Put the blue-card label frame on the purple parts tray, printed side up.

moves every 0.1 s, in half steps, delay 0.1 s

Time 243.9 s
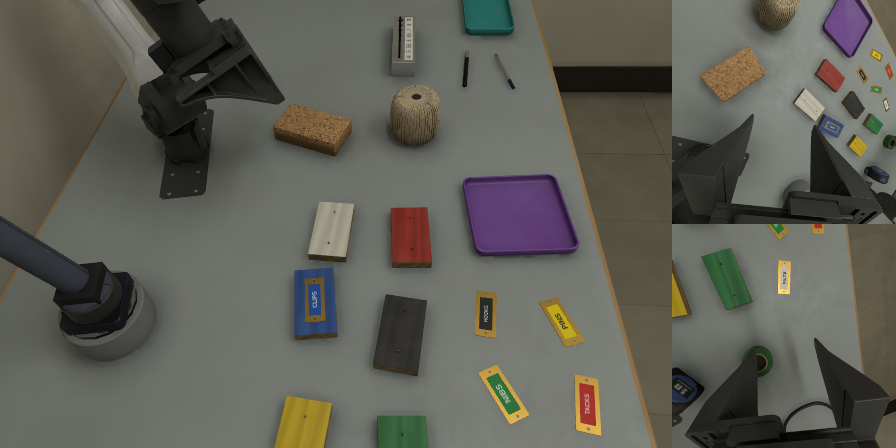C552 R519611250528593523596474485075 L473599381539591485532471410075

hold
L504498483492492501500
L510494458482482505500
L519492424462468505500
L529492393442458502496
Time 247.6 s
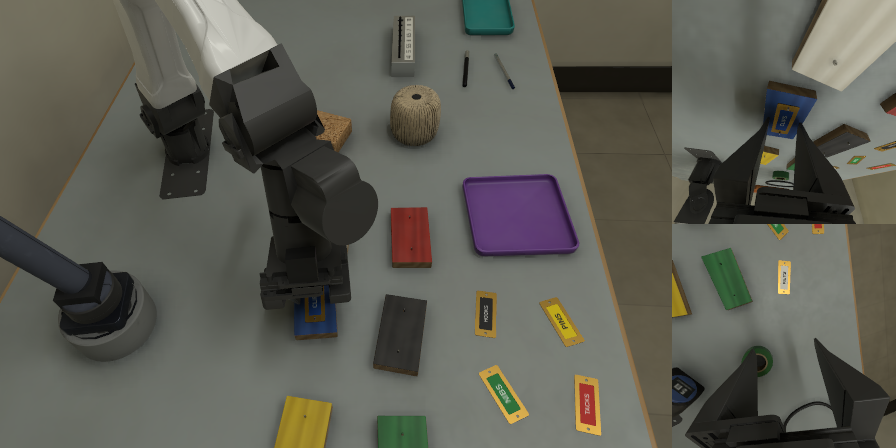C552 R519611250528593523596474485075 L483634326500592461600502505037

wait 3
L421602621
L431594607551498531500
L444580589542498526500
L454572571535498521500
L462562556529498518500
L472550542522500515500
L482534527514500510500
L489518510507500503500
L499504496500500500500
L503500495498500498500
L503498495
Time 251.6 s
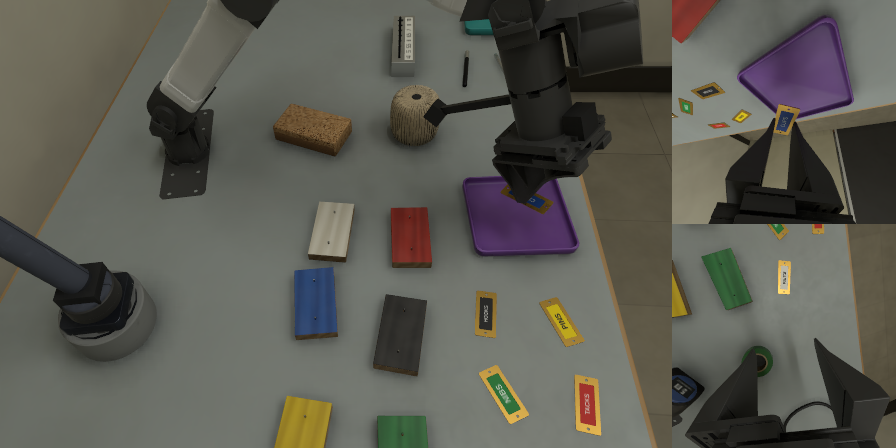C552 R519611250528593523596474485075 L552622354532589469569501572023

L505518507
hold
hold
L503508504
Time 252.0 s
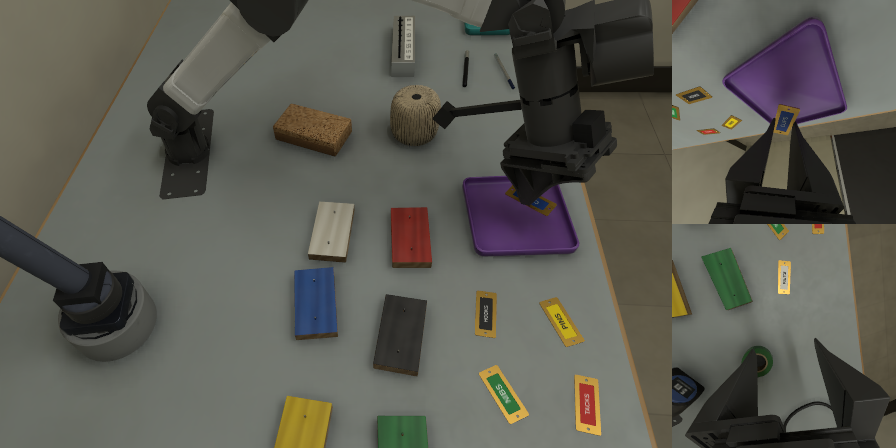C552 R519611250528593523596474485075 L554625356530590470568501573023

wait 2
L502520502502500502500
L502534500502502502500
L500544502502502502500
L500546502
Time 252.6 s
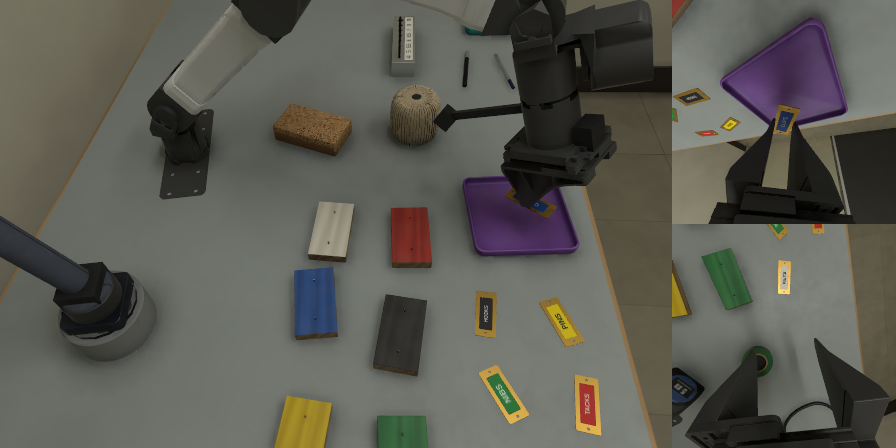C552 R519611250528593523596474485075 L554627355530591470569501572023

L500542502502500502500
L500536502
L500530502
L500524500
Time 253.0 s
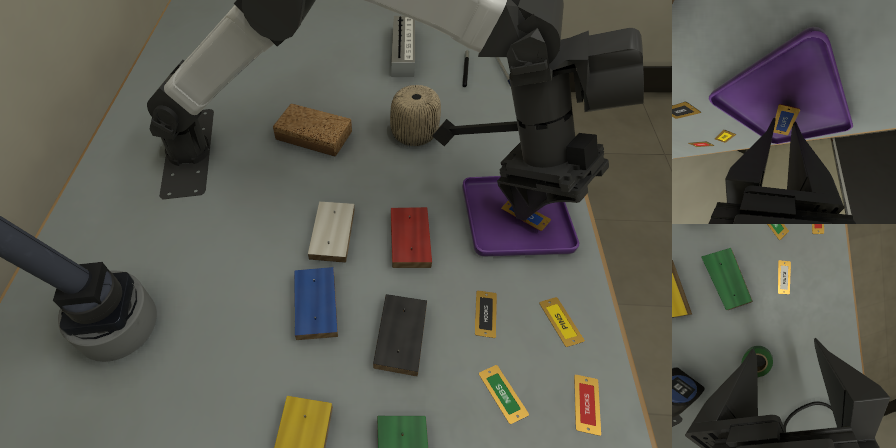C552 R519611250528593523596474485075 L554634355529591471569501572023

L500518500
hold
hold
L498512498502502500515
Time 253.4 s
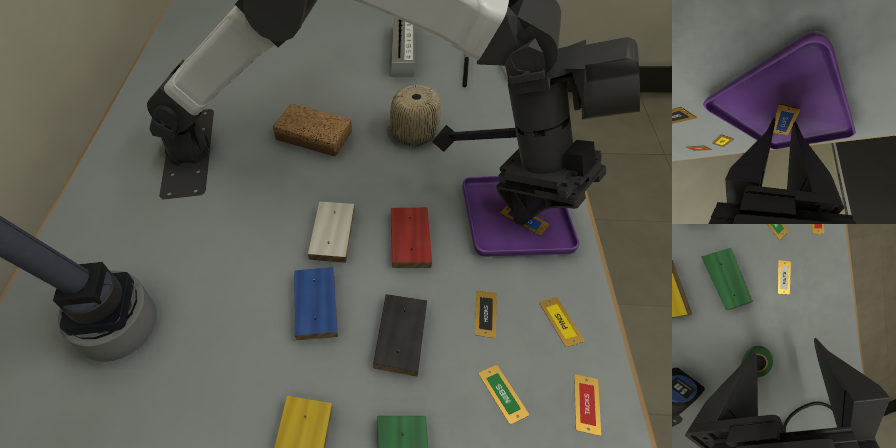C552 R519611250528593523596474485075 L554636355529591471569501572023

hold
hold
hold
L494502501
L492486501
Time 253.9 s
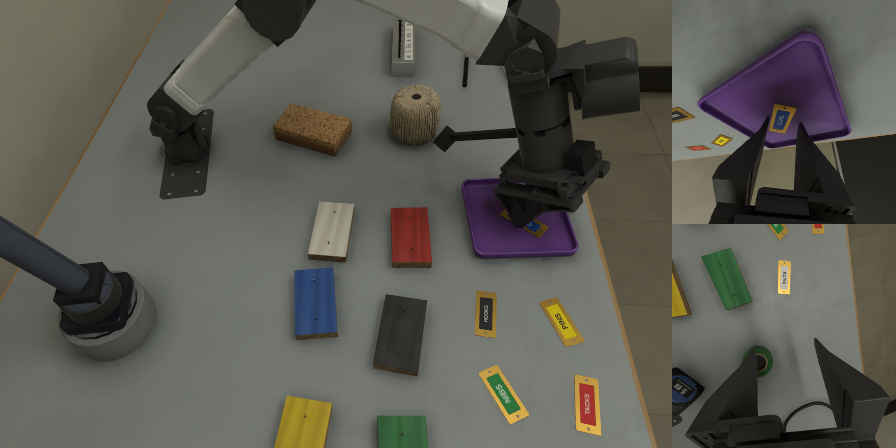C552 R519611250528593523596474485075 L555635355530591471569500572038

L486462504498500500511
L482434505493500493500
L478412503485502482528
L469408507478502475500
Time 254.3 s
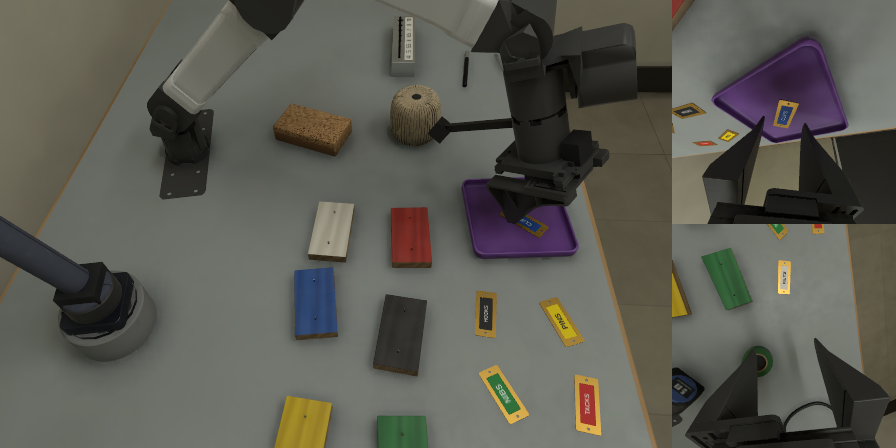C552 R519611250528593523596474485075 L552630356531590469569501572059

L461416512474502471508
L452424517474502471500
L448434518478502477500
L446446516484502484500
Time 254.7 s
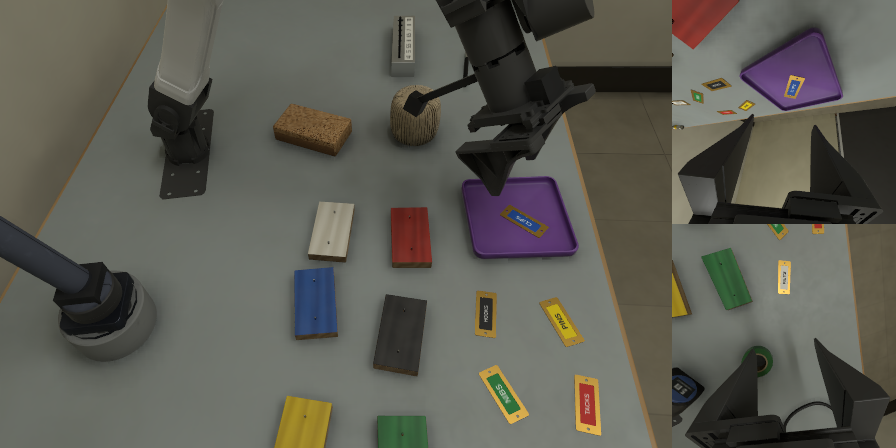C552 R519611250528593523596474485075 L546615358545578456570500571075

L457462510
L473478506495500497500
hold
hold
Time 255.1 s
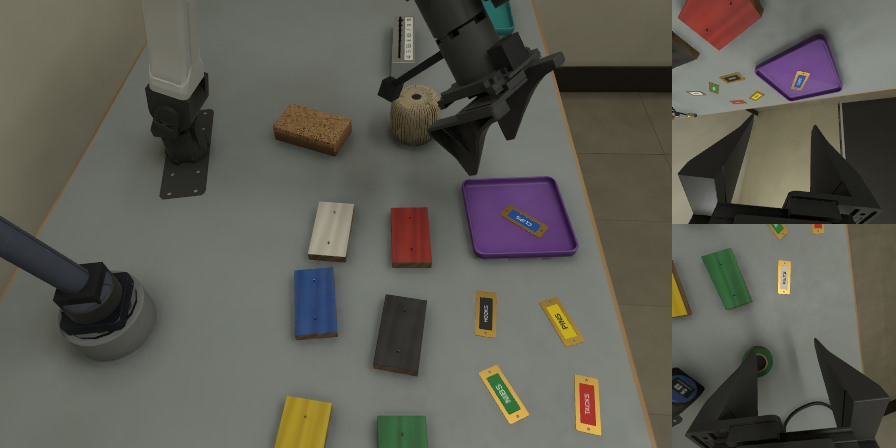C552 R519611250528593523596474485075 L540609359548574452571500571075

hold
hold
hold
hold
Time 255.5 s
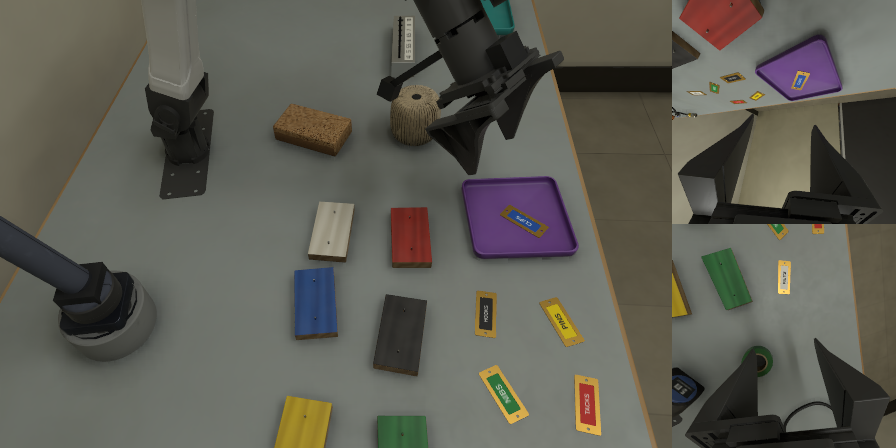C552 R519611250528593523596474485075 L540609359548574452571500571075

hold
hold
hold
hold
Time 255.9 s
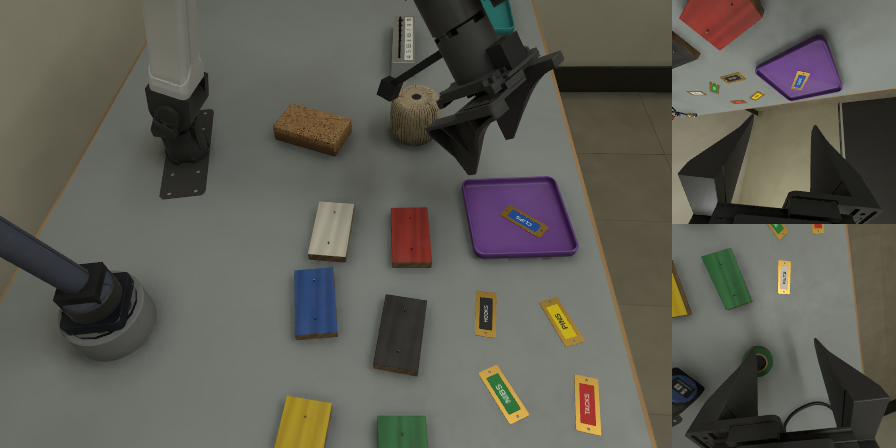C552 R519611250528593523596474485075 L540609359548574452571500571075

done
